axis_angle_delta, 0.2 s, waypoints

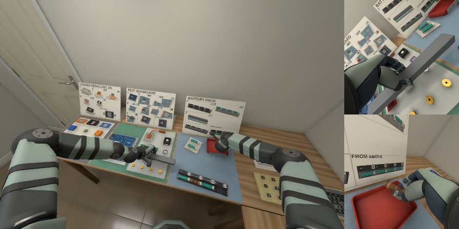R 612 -321 66, 44 6 -90, 35 -93 11, 6, tips 14 26 105, 13 52 105, 5 38 53, -8 36 48. L 486 134 86, 0 -19 -98, -95 30 -6, 24, tips 13 -17 104, 18 -54 106, 4 -54 105, -11 -53 103. Base. Camera 139 3 745, 74 3 -67, 4 -100 0

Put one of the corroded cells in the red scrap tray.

right position: -0.1 -0.1 -0.3; gripper: 0.0; thumb: 0.1 0.8 -0.2; index: 0.1 -0.8 -0.3; ring: 0.0 0.0 0.0
left position: 0.0 0.0 0.0; gripper: 1.0; thumb: 0.2 -3.4 -1.4; index: -0.1 1.8 -0.6; middle: 0.0 0.9 -0.4; ring: 0.1 0.5 -0.2
base: 0.0 0.0 0.0
